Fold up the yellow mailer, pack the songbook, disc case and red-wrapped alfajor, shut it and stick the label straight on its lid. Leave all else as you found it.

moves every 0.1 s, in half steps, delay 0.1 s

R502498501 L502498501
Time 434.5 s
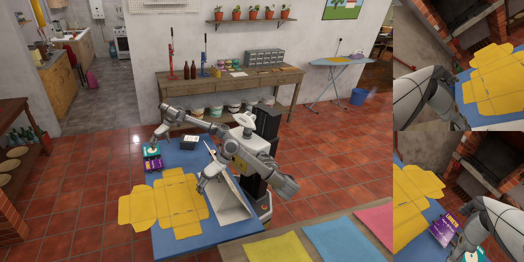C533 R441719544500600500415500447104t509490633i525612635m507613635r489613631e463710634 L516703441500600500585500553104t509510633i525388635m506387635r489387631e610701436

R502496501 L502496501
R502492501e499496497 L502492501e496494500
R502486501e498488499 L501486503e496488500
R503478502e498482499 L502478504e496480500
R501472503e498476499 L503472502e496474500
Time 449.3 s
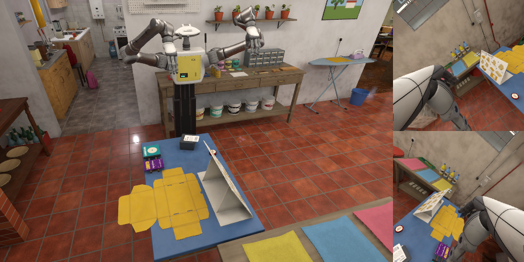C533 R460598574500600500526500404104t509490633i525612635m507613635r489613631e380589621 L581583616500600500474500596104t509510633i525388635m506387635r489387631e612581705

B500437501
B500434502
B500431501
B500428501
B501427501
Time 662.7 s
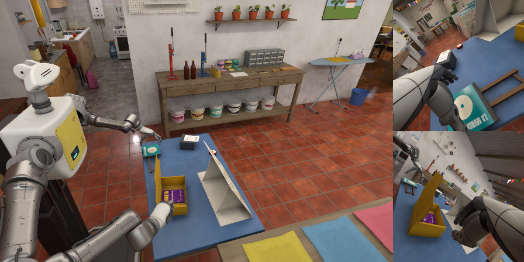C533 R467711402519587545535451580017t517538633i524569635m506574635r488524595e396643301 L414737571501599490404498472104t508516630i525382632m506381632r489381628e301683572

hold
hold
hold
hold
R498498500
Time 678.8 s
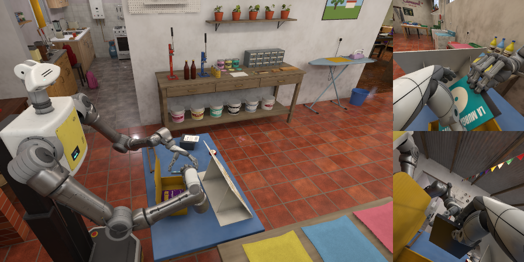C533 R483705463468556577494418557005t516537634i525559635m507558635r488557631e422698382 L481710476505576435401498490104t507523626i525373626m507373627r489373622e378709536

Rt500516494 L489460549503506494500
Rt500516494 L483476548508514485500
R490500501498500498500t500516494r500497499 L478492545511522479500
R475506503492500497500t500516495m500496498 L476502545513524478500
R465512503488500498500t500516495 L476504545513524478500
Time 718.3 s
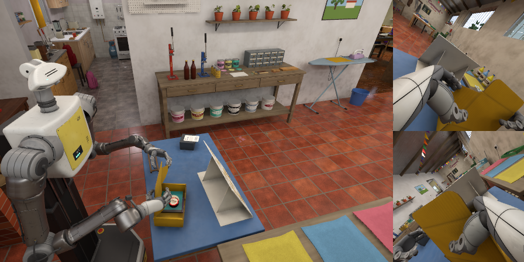C533 R453715440499527596600500501056t513515634i525586636m506587636r489587632e345719366 L448715488519526405402503481056t513485634i524416635m506409636r489413632e327716532

Rr500499499 L506514510495524478500i503479499m500523493
L508514510495524476500m500523493
L508512510495524476500i502478499
L508512508495524476500i502477499m500523492
Rr499501500 L508510506495524476500
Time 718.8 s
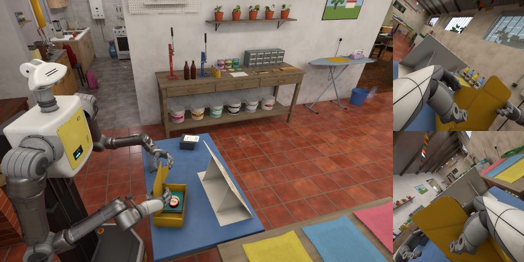C533 R453715440499528596600500501056t513515634i525586636m506587636r489586631e345719366 L450719491503519402403523501055t513485634i525416635m506411636r489413632e338715543

L510510506495524476500i502476498m500523492
L510512506495524476500
L510512506495524476500i502476498m500524492
L512510506495524478500
Rr501500501 L512508502497522480500i501477498
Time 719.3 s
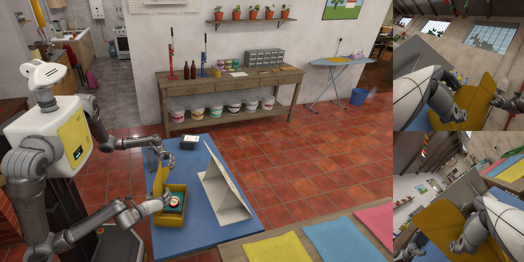C533 R453715440499528596600500501056t513515634i525586636m506587636r488587631e345719367 L452722493486514402413546519056t513485634i526414635m506412635r489413632e355716542

L506504492498512488500i501476498
L502500482
L501498476500496502500i500477498m500524491
L503496474500490506500
Rr500500499 L507498472500488508500
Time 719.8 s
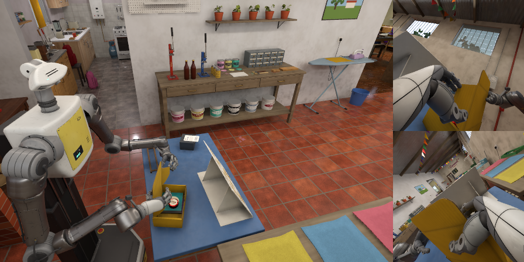C533 R453715440499527596600499501056t513515634i525586636m506587636r489588632e345719366 L454723490482513403418552522055t513485634i525414635m506413636r489413632e358717539

L507498474500490508500i500476498
L504498484500494506500
Rr500499500 Li500475499
hold
hold
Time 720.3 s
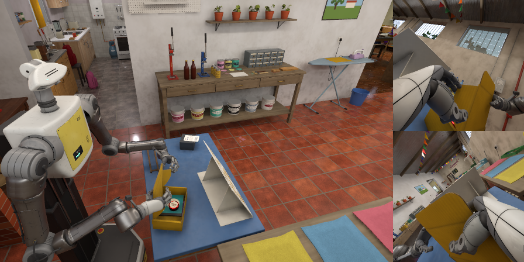C533 R453715440499527596600500501056t513515634i525586636m506587636r489588631e345719366 L455723486487511402414549517055t513485634i525414635m506413636r489413632e356718537

Rr500499500 Li500475498m501523491
Li500474498
R498498496500502502500
R508502482500508506500 Lm501522491
R517504464500514508500 L498498498
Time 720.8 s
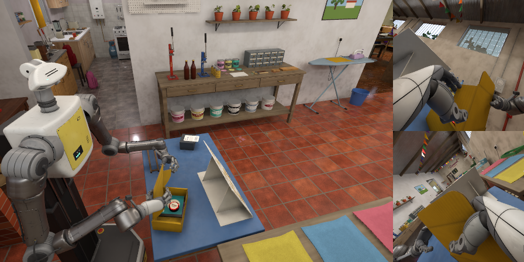C533 R453715439500527596600501500056t513515634i525586636m506587636r489587631e344719367 L455723486487511402414549517055t513485634i525414636m506413636r489413632e356718537

R514504442500516512500 Li500474497
R504504424500518514500r500499501 Lm501523491
R496502410500520514500r500500501 Li499475497
R491502406500518512500
R487504406500512508500r500501500 Lm501523491
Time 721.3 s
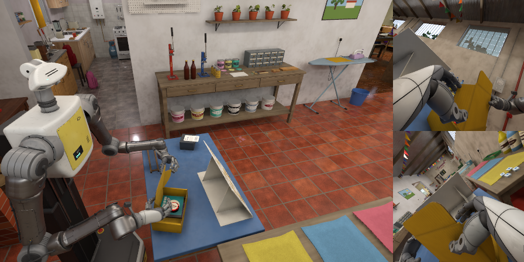C533 R456716421512528595598512484056t513515634i525586636m506587636r489587632e338717363 L455723486487511402414549517056t513485634i525413636m506413635r489413632e356718537

R484504416
R480500443
R475498473e474488481
R480498491 Lm502524491
hold
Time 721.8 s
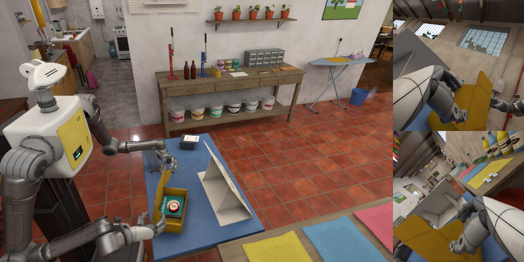C533 R452717405515529595597514480056t513515634i525586636m506587636r489588632e331713354 L455723486487512402414549517056t513485634i525413636m506413635r489413632e356718537

hold
hold
R480498503502502502500 Li497475497
R464496507502502506500 Lm500524491
R474496515500502504500 Li496475496
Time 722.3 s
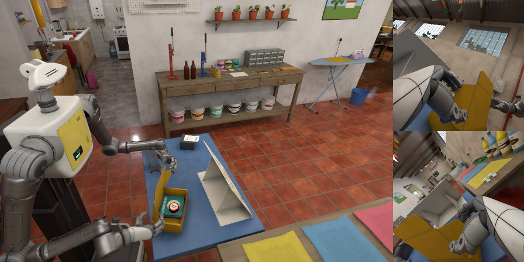C533 R449717406516528595597516479056t513515634i525586636m506588636r489588632e328712355 L456723486487512402414549517056t513485634i526413636m507413635r489413632e356718537

R497498520
R513500524 Lm501524491
R517500526r500499499 Li496476497
R513500530 Li496476498
R507498530
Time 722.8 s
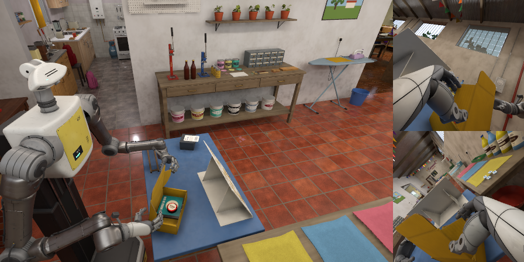C533 R450717412516529594596517479056t513515634i525586636m506587636r489587631e330715361 L456723486487512402414549517056t513485634i525413635m506413635r489413632e356718537

R505496530
R505494528 Li496477498m501525491
R505494526
R503494522
R502496514
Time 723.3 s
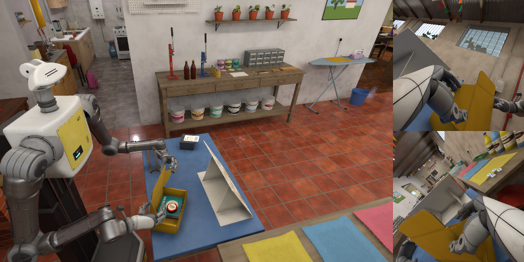C533 R452716419516529594596517479056t513515634i525586636m506587636r489587631e333717368 L455723486487512402414549517056t513485634i525413635m506413635r489413632e356718537

hold
R498498500
Li495477499
hold
R504502500500500502500 L498500500i495478498
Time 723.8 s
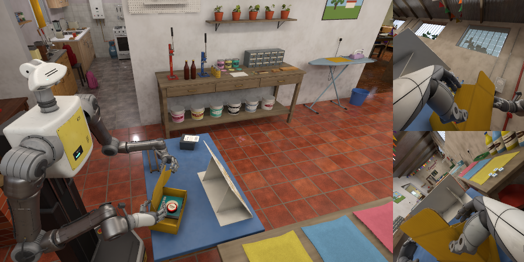C533 R452716421516529594596517479056t513515634i525586636m506587636r489587631e333718369 L455723486487511402414549517057t513485634i525412636m506412636r489413632e356718537

R512504500502502504500 L498502500
R522502499502498506500 L498504498i496479498m501526490
R528502499500494504500 L500504498
R534502499500490502500 Li496479498
R538500501500486502500
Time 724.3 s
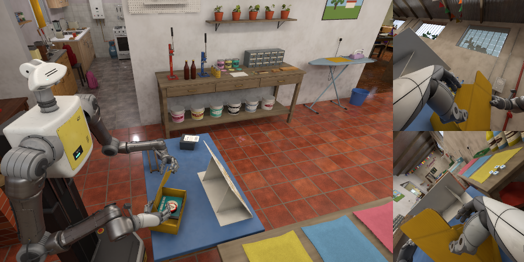C533 R458717421511529595596521483057t513514634i525586636m506587636r489587631e342718365 L456724486487511402414549517057t513485634i525412636m506413636r489413632e357718537

R538500503500484502500 Li496480498m501525490
R536500503500484502500t500502500e567494470
R536500505498482500500 Li496481497
R534498505498482500500t501503500
R530498505500484500500
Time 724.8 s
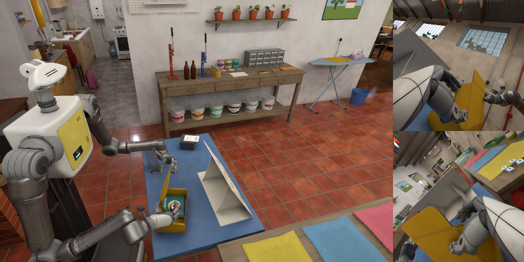C533 R468717422495529596598522498057t512513634i525586636m506587636r489587631e360716356 L456724486487511401414549517056t513485634i525412635m506414635r489413632e356718537

R526498503500488500500t501504500
R512500490500492500500 Li496481499
R501502474
R502502444
R508500420 Li496482499
